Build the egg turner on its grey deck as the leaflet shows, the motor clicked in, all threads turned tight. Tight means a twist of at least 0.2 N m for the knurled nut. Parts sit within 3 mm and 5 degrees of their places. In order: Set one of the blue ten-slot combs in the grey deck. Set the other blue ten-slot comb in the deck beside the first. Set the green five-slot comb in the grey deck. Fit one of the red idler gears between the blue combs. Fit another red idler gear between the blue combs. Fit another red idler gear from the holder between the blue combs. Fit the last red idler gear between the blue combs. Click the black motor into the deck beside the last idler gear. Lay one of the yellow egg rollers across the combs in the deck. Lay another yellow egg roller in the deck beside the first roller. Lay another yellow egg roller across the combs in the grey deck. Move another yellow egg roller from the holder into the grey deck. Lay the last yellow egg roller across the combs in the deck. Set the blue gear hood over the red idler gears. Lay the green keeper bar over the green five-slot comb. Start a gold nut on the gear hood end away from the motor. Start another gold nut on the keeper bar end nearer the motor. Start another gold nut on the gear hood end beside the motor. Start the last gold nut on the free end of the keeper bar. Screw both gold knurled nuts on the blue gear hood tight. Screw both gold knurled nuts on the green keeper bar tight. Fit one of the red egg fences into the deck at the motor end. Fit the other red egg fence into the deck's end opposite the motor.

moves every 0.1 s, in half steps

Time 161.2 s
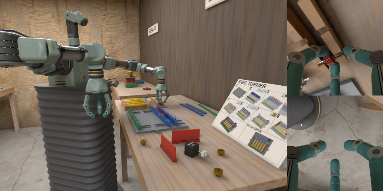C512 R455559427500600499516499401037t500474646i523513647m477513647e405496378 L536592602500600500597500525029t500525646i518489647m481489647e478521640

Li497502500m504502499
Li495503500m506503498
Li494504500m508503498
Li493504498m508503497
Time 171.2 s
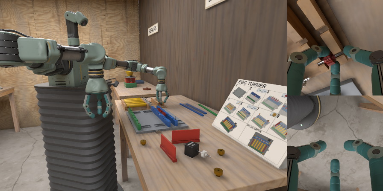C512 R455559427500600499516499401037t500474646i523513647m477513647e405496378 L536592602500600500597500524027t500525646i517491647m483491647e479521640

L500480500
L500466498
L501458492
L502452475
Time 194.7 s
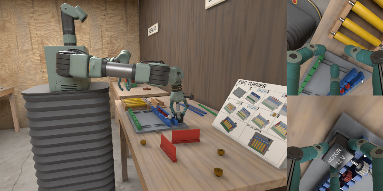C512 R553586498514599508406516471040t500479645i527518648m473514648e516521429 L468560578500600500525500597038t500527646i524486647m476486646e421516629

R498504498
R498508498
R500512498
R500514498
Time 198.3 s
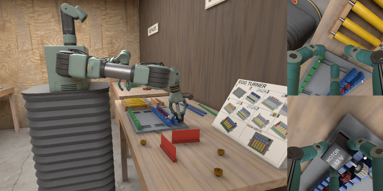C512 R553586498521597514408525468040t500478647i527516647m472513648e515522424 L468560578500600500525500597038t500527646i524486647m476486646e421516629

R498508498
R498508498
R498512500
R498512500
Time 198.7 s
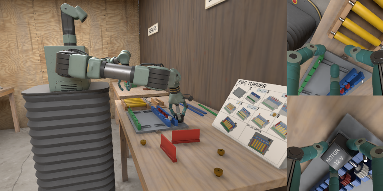C512 R553588498521597514408525468040t500477647i527515647m472513648e515523424 L468560578500600500525500597038t500527646i524486647m476486646e421516629

R498510498
Rt500503499i496498500m506503497
Rt500506499i494498500m509505496
Rt500508497i492498499m512507494
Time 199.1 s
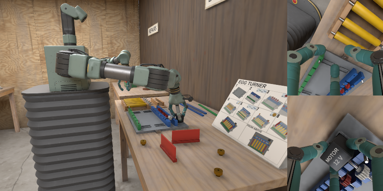C512 R553588498521597514408525468041t500478647i528515647m472515646e515524424 L468560578500600500525500597038t500527646i524486647m476486646e421516629

Rt500509497i489498499m515506494
Rt500509496i486498497m517504495
R495500497i483497496m520502496
R495494495
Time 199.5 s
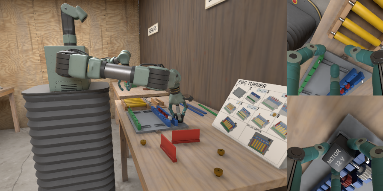C512 R553588498522597514408525469040t500481646i528516648m473518646e515524425 L468560578500600500525500597038t500527646i524486647m476486646e421516629

R495486495
R495478497
R497476496t500495502i494495497m504492500
Rt500491502i491492494m505486499
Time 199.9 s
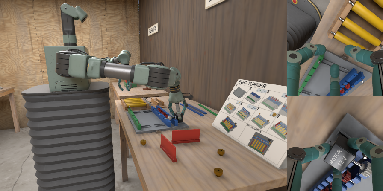C512 R553585498521597514408525468041t500480647i529515648m473518647e515522424 L468560578500600500525500597038t500527646i524486647m476486646e421516629

Rt500488503i488492493m506480498
Ri486493492m511484495
Rt500499500i485496493m516491494
Rt500508498i484500495m520503493
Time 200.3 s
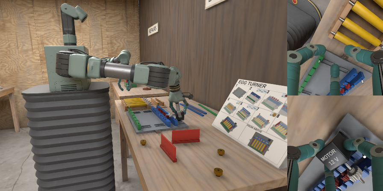C512 R553585498521597514408525468041t500471648i525511644m470502647e515522424 L468560578500600500525500597038t500527646i524486647m476486646e421516629

hold
Rt500510497i499504503m507515499
R498496500498498502500t500512497i498504504m510519498
R498498500493492505500t500513496i495503504m511519497
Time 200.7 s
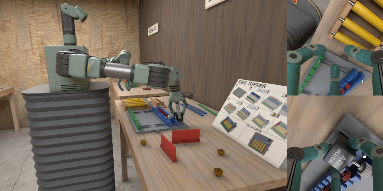C512 R553585498521597514408524468041t500483646i530518649m474521647e515522424 L468560578500600500525500597038t500527646i524486647m476486646e421516629

R498500502488486510500i489499501m514514495
R498502500482480515500t500502499i484495497m513502496
R494504501482480515500t500495501m513491497
R494502499484482515500
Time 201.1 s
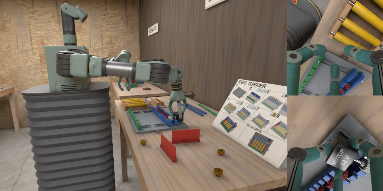C512 R553585498513599507411514457040t500483645i530517651m475522646e516519430 L468560578500600500525500597038t500527646i524486647m476486646e421516629

R493502497490486510500
Rt500494502m500488500
R498498498t500494502m501484499
Rt500493502m503483497
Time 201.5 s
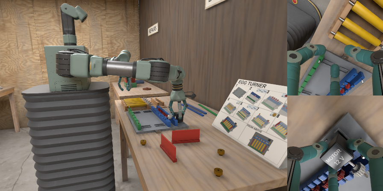C512 R552586498509600504412510453042t500475648i525516650m468509648e516518433 L468560578500600500525500597038t500527646i524486647m476486646e421516629

Rt500497501m511488496
Rt500503500m518498495
Rt500509498m524509494
R500498498498500500500
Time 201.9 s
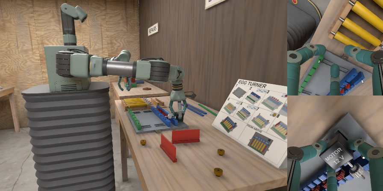C512 R552586498509600504412510453040t500477648i528517650m473510647e516518433 L468560578500600500525500597038t500527646i524486647m476486646e421516629

R500498498496498501500t500505498m506510499
R502498498492496503500t500504497m505508498
R502498498492494503500t500503497m505507498
R502498498492494503500t500502497m510503497
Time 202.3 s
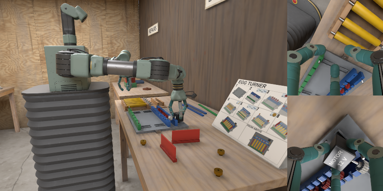C512 R553586498507600501413507451040t500481645i527516650m471519647e517517435 L468560578500600500525500597038t500527646i524486647m476486646e421516629

R500498498492494503500t500500499m514498496
Rt500497502m517493496
hold
hold
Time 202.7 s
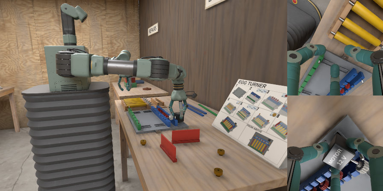C512 R553586498506600498414504449040t500478646i528515650m473516647e517516438 L468560578500600500525500597038t500527646i524486647m476486646e421516629

Rt500500501m505495500
Rt500501500m506494498
Rm509493497
R498496500500502500500m514495495
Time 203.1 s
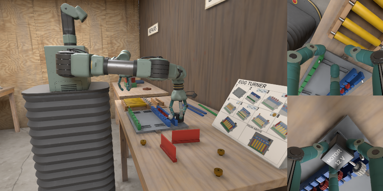C512 R553586498506600498414504449040t500478647i526516650m470512648e517516438 L468560578500600500525500597038t500527646i524486647m476486646e421516629

R500494502498508500500t500502499m518497493
R500494502496516501500t500503499m522499492
R501494504496524501500
R501496504496526501500
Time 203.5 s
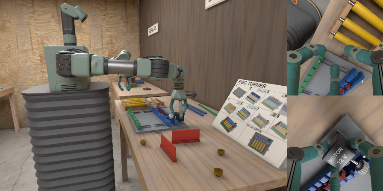C512 R553586498505600496410503456040t500479647i530516650m475515646e517516440 L468560578500600500525500597038t500527646i524486647m476486646e421516629

R501496504496526501500
R500496502496522501500t500499500m500499501
R500498502496518501500
R500498500498512502500m501498501
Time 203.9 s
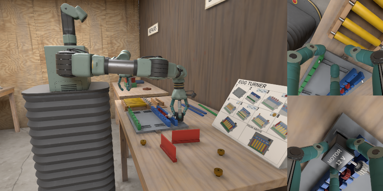C512 R554585499504600493405501468041t500478647i526516650m470515648e516516443 L468560578500600500525500597038t500527646i524486647m476486646e421516629

Rt500501500m508498500
Rm515498497
R498498498m519498495
hold
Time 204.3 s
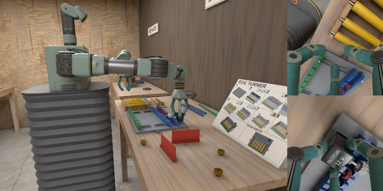C512 R554586499503600493405501469040t500479647i526515650m471515649e516516443 L468560578500600500525500597038t500527646i524486647m476486646e421516629

hold
Rt500497500i503502496m504500497
Rt500496499i507505496m506499495
Ri509507495m506500494
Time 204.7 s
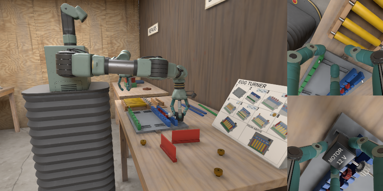C512 R554586499503600493405501469044t500476646i532518647m474515645e516516443 L468560578500600500525500597038t500527646i524486647m476486646e421516629

Rt500500499i502504495m506499495
Rt500502500i493499495m504500498
Ri484493497m499500503
Ri482491499m497500505
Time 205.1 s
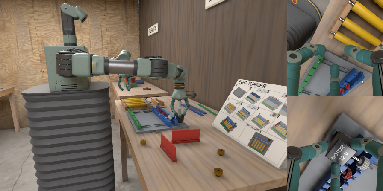C512 R554585499503600493405501469042t500477646i530518643m474515645e516516443 L468560578500600500525500597038t500527646i524486647m476486646e421516629

Rm500498505
Rm502499504
Rm506501503
Rt500500501m511502500
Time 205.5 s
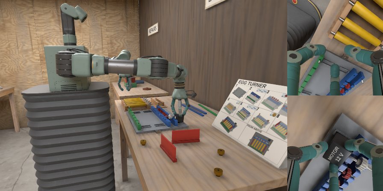C512 R554585499503600493405501469041t500477646i525513645m469514651e516515443 L468560578500600500525500597038t500527646i524486647m476486646e421516629

hold
hold
hold
Ri495499499m502500498
Ri499500500m499500500
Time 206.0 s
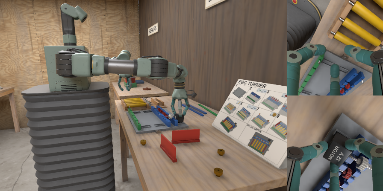C512 R554585499503600493405501469041t500477647i526513645m470515650e516515443 L468560578500600500525500597038t500527646i524486647m476486646e421516629

Rt500498500i501501500m498501500
Rt500497500i502502500m498502501
Rt500495500i503502500m497502500
Rt500490499i506505500m493505498
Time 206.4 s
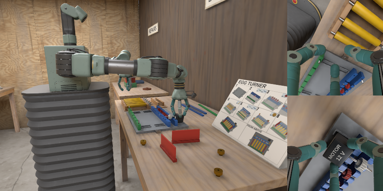C512 R554586499503600493405501469049t500473647i530515646m467516651e516516443 L468560578500600500525500597038t500527646i524486647m476486646e421516629

Rt500489499i511508500m495504497
Ri511509500m499503497
Ri505504501m502500498
Ri498499501m503499499
